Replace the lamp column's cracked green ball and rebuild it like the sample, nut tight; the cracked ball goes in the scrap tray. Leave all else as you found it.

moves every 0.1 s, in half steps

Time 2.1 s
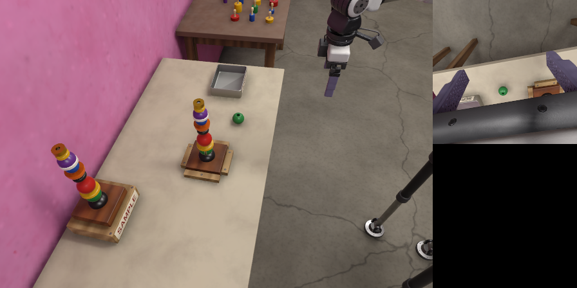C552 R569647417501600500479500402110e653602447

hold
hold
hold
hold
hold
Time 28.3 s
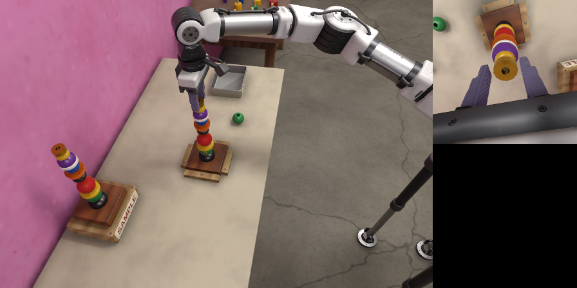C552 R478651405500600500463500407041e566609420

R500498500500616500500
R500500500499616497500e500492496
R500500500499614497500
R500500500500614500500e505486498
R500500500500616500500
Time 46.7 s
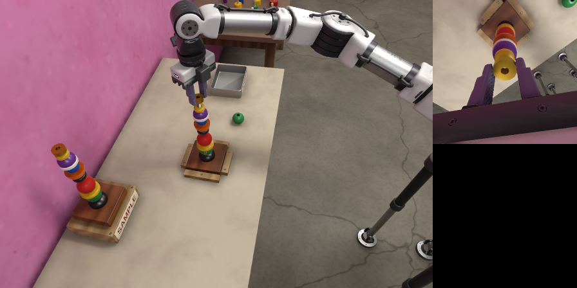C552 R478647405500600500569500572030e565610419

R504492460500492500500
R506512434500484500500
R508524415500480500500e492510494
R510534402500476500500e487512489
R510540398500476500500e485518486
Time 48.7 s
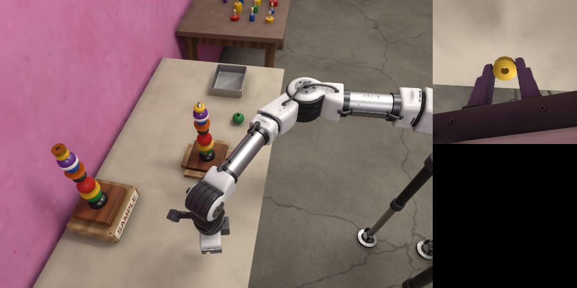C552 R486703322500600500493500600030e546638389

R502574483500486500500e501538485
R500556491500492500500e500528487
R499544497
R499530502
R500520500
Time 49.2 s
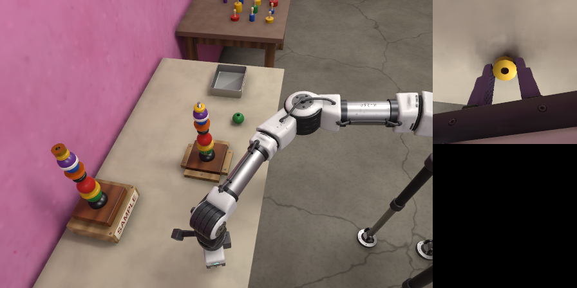C552 R486718320500600500486500599030e546645386

R500510500
hold
hold
R500502500500500500514
R500500500500500500518
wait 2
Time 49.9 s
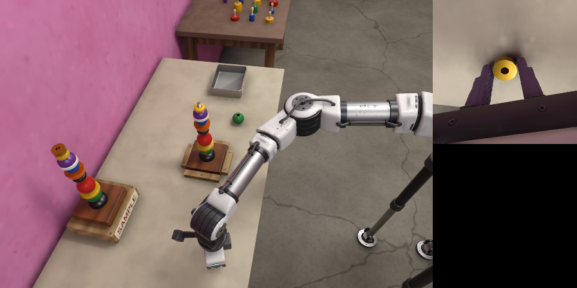C552 R486719320500600500486500599041e546646386

hold
hold
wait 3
R500482500
R501460503
R501442512499502506500
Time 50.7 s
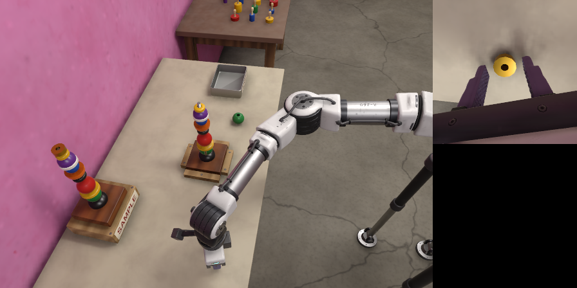C552 R486715320500600500486500599048e546644386

R501436525498502513500e508460546
R502428546499504520500
R505422563500506522500
R507420572499506524500
R509422578499504524500
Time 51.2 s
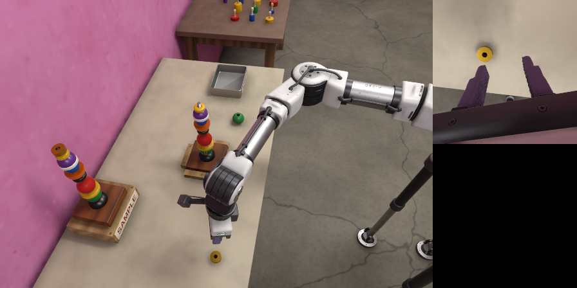C552 R487696332483599500490499599048e552634404

R507426581499504524500e551458587
R505428585499506524500e555462583
R507430586499506524500e559468578
R507432586499504524500e564470574
R506434588499504524500e571474573
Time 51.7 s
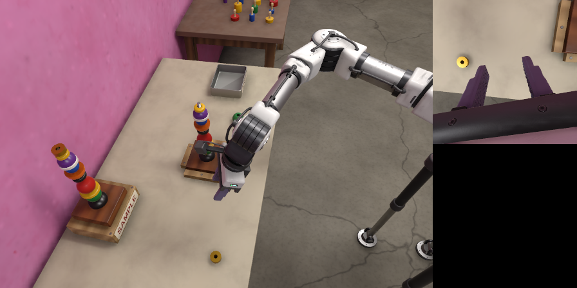C552 R489677354461592500495498600048e567625425

R503434589499506524500e572480567
R502436590499506524500e575482561
R502436590499504524500
R501436592499504524500
R501438594497506523500
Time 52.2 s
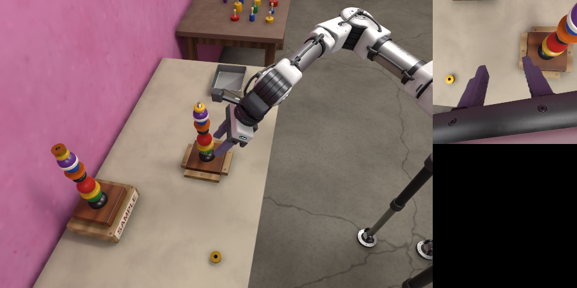C552 R490660377442581501499498600048e586621441

R497442597499506524500
R493446595499504524500e574508536
R488456588499504524500e564512529
R483468576499504520500
R478486554499504515500
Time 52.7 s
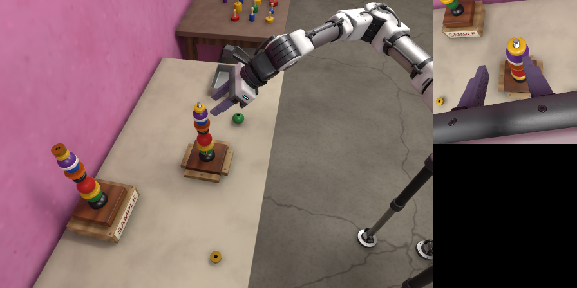C552 R487647400427568503504499600048e603624450

R476498535499504511500
R483504516
hold
hold
hold
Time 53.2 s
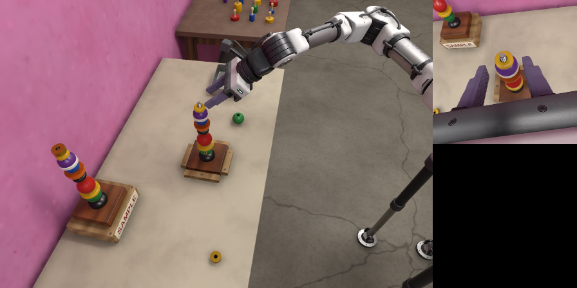C552 R484647405424564504505500600048e604626450

R489510499
R477520497
R468528498
R469528500
R476522499
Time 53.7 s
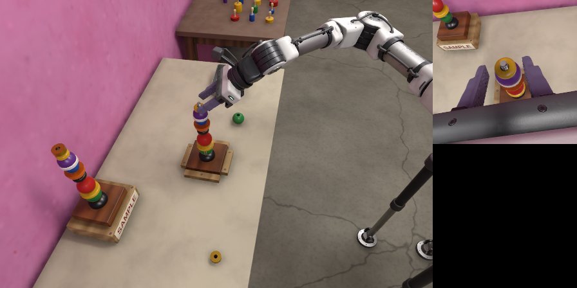C552 R478653405424565504505500600048e600629449

R482516500
R489508499
R496502500
hold
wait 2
R500500500501500498474
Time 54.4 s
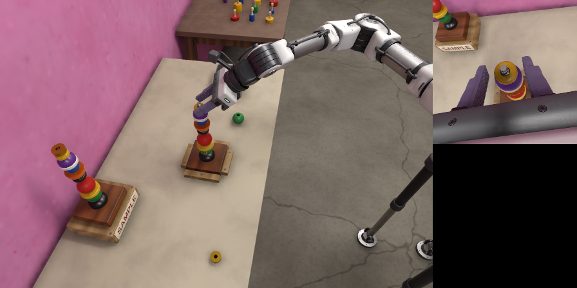C552 R476654405424564504505500600048e598630448

hold
hold
hold
hold
hold
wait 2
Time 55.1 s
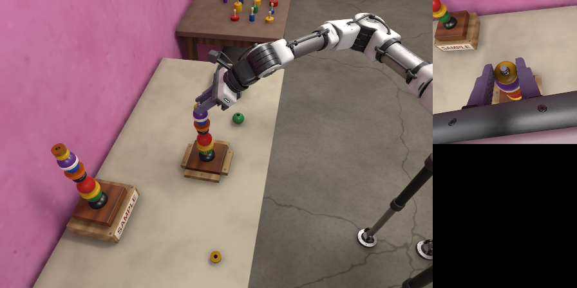C552 R476654405424565504505499600031e598630448

R500480500
R500460500
R501452498
R499458497
R494474486500498500500
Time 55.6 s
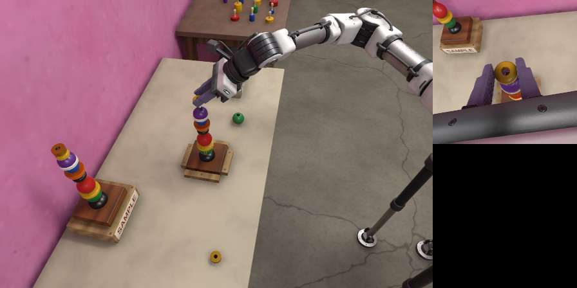C552 R476646405424565504505499600031e597625447

R485494468499494502500e482492491
R476518441499492502500
R468534424500492500500
R465546413500490500500
R465552413500488500500
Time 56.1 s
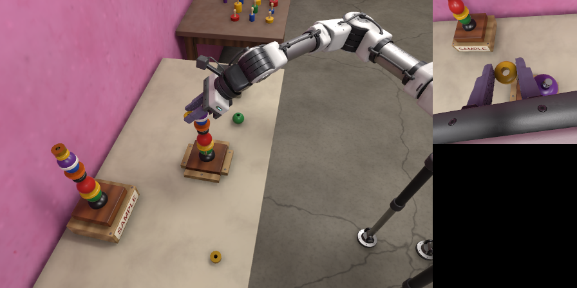C552 R469650389424565499499500600031e587626442

R465556413500488500500
R466560414500488500500
R467564417500488500500
R468568420500488500500e451530458
R468570424499488502500e454532457
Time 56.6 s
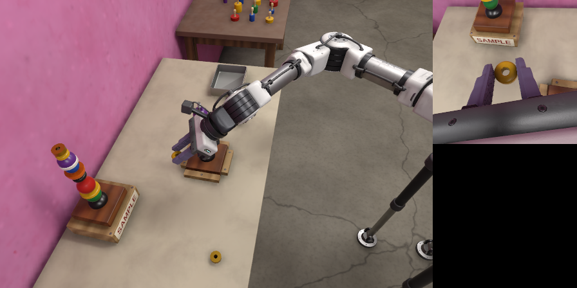C552 R460666368425565491488499599031e573635432

R470576425499488502500
R472580430500488500500
R474582436500488500500
R477588442500488500500
R480592450500488500500
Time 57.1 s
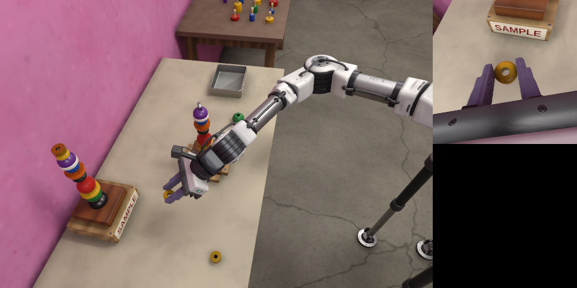C552 R453688350426565483477499597031e564646421

R485594459500488500500
R488594470500488500500
R492584480499490502500
R496574489499494502500
R498558495
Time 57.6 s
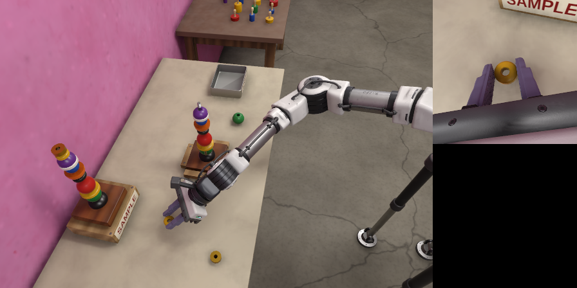C552 R450710343427564476468499595031e562658414

R499544497
R500528500
R502520501
hold
R500504500
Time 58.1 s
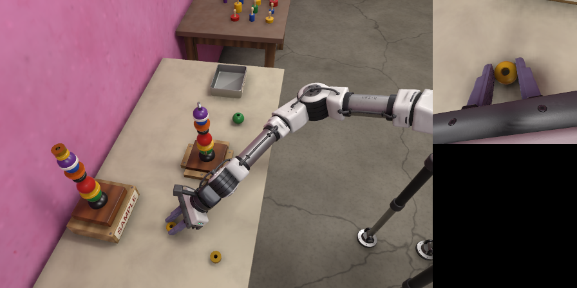C552 R451718342427564476468499595031e562662412

hold
hold
R500502500501500498513
hold
hold
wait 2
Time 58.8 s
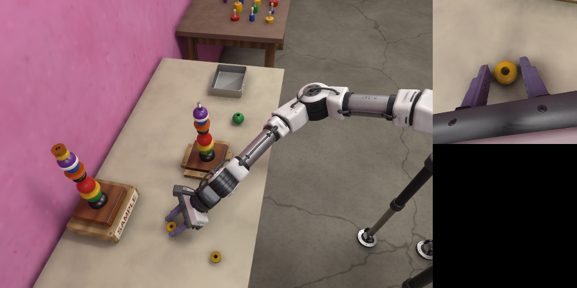C552 R451718342428565476468499595044e562661412

R498498499
R500498500500500500504
R500498500
hold
hold
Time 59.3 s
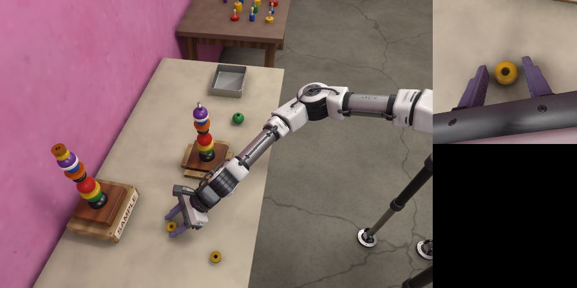C552 R451718342428565476468499595048e562661412

R509484504
R518464509500500500512
R531444520500502500500
R538432528500506500500
R545424540500510500500
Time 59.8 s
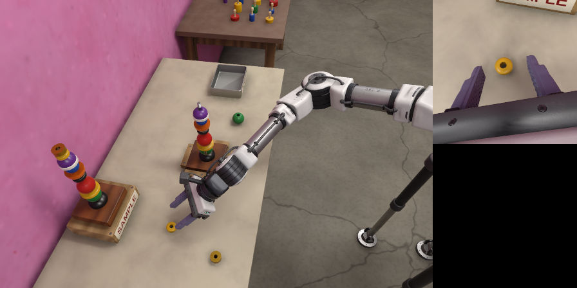C552 R457706347427565478471499596060e565657419

R549420551500510500500
R551422559500512500500
R550422562498512499500
R547422563498512499500
R546422565500512500500
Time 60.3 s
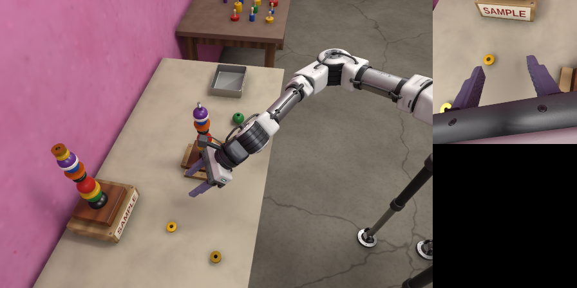C552 R470685362425564485481500598060e577648434

R547424568501512498500
R547426568501512498500
R546426569500512500500
R543426570500512500500
R541426576500512500500
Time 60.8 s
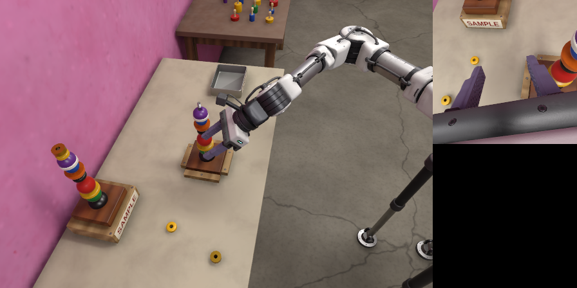C552 R482666380424565494492500600060e591637444

R538430577500512500500
R533432579500512500500
R526438579501512498500
R513456573501510498500
R497476561500508500500
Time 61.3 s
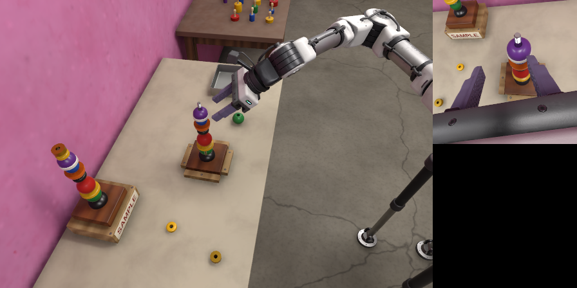C552 R489651400424565501502500600060e605628450

R473504540500506500500e498496499
R456524525500506500500
R452536512
R456536507
R465530503
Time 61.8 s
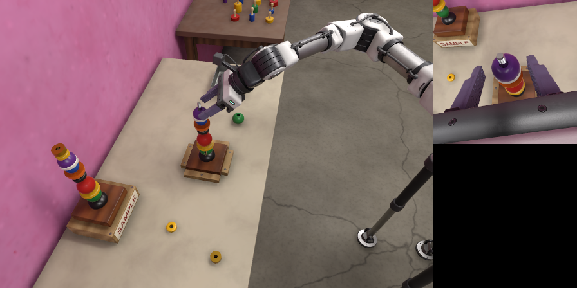C552 R478657405424565504505500600060e601631449

R476520499
R489510499
hold
R500500500
R500500500
R500500500500500500474
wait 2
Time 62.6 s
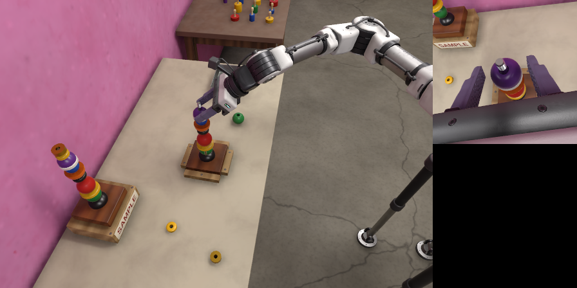C552 R476659405424565504505500600060e598632448

hold
hold
hold
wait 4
R500486500
R500470500
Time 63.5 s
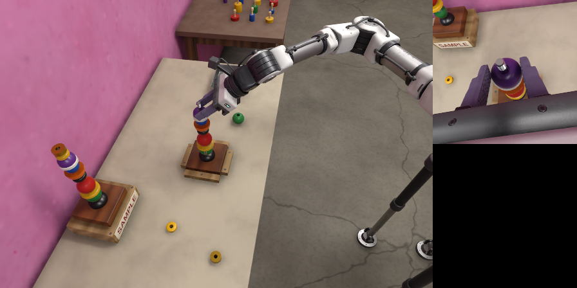C552 R476658405424565504505500600042e598632448

R501450498
R501442498
R500444500
R498456499
R492472489
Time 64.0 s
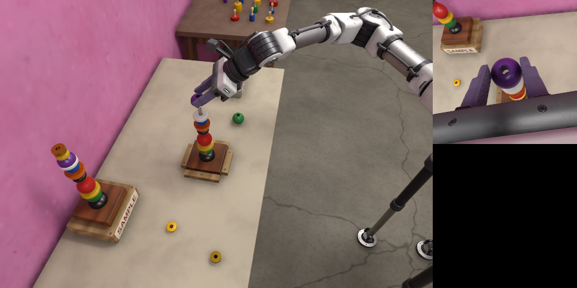C552 R476645405424565504505500600042e597625447

R485486477500498500500
R474508458500494500500e468496484
R467532444500492500500e461506481
R461554434500492500500
R458568430500492500500
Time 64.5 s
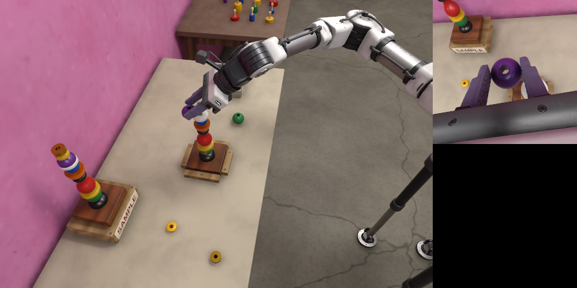C552 R469650394424565500500500600042e588626443

R458576430499492502500
R461580434499492502500
R464584438500490500500
R466588443500490500500
R468592447500490500500
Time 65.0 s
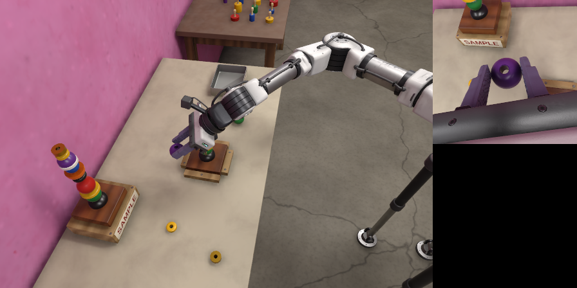C552 R459671377424565494492500600042e576637434

R471594450500490500500
R475598456500490500500
R480600463500492500500
R485600472500492500500
R488598479500490500500
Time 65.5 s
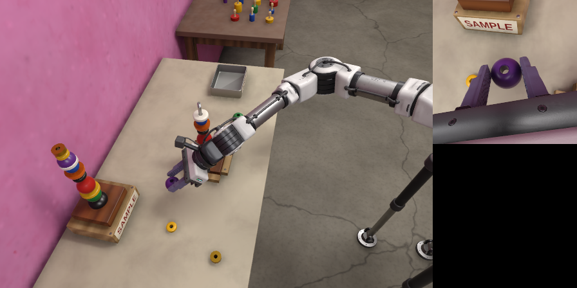C552 R453696366425565488484500599042e570651426

R492590485500492500500
R496580489500494500500
R498562495
R500546500
R500530500
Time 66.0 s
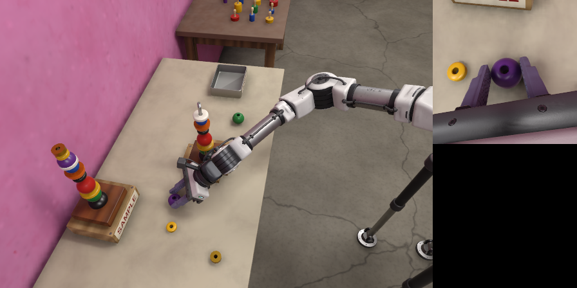C552 R452715363426565484479500598042e569661422

R500520500
R500510500
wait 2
R500502500500500500514
R500500500500500500518
hold
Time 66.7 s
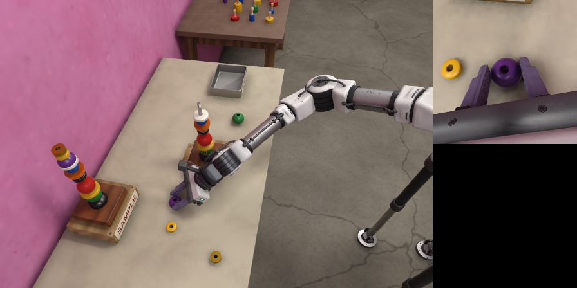C552 R452718363426565484479500598042e570662422

hold
hold
hold
hold
R510482503
R522460506
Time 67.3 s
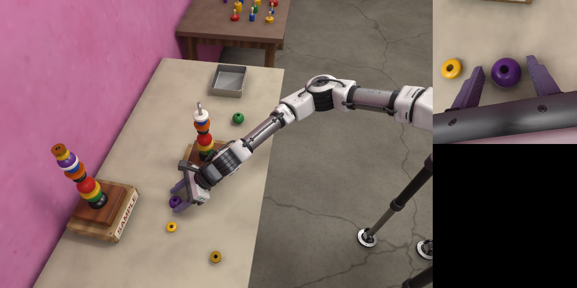C552 R452717364426565484479499598060e570662423

R538432514500502500503
R548416519500506500500
R555408529500508500500
R557406539500510500500
R557408548500512500500
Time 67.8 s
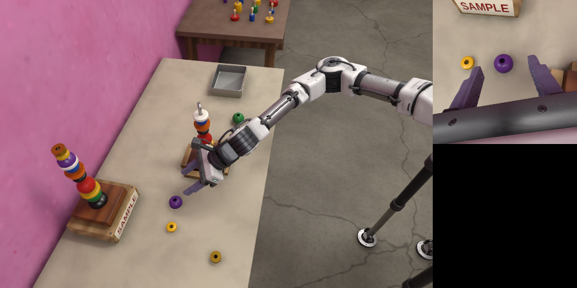C552 R465696370425565488484500599063e579653434

R556410550500512500500
R554410553500510500500
R554410558499510497500e553440542
R553412560499510497500e557440539
R551414563500510500500
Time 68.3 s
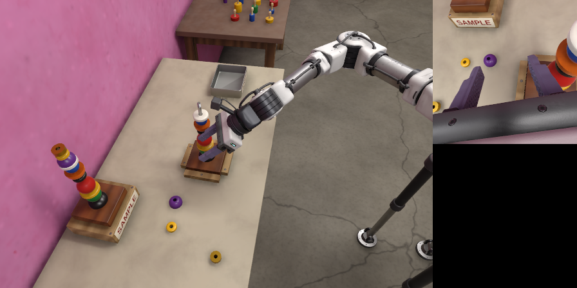C552 R479673384424565495494500600063e592640445

R547416568500510500500
R542420570500512500500
R528434565500510500500
R511454559500508500500
R487486545501506498500
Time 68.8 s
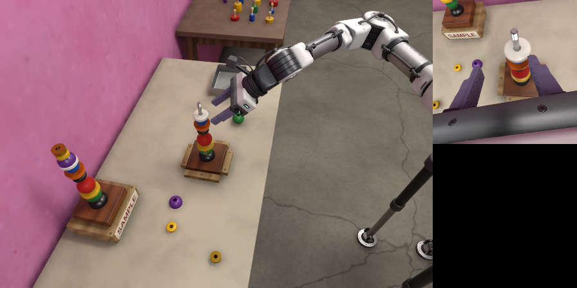C552 R488654400424565502503500600063e605630451

R467514531501504498500
R454534513500502500500
R453538506
R462532501
R475522501
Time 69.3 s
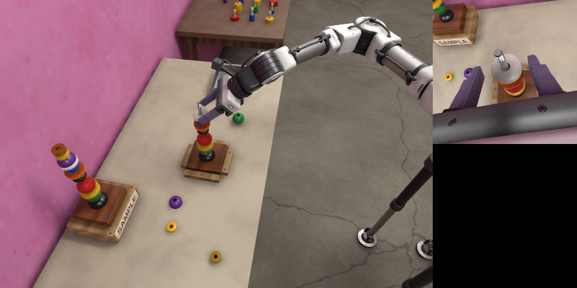C552 R478661405424565504505500600063e599633448

R487510500
R496504500
hold
hold
R500500500500500500473
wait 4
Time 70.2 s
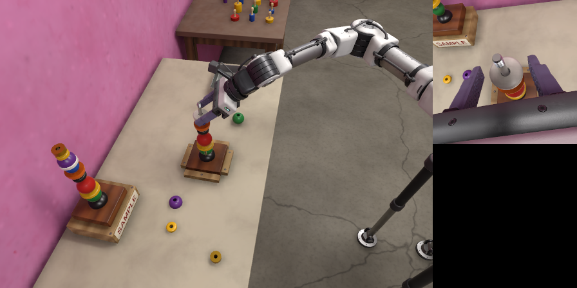C552 R476662405424565504505500600063e598634448

hold
hold
hold
hold
hold
R500482500
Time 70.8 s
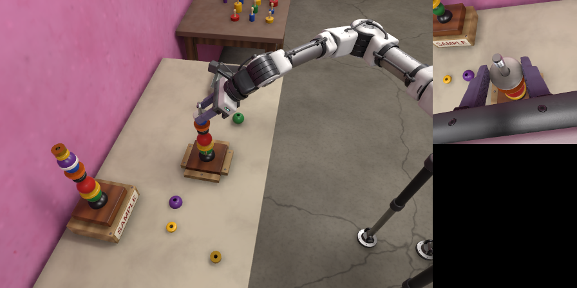C552 R476662405424565504505500600044e598634448

R500460500
R500436500
R500426500e496450496
R500434500
R499452497
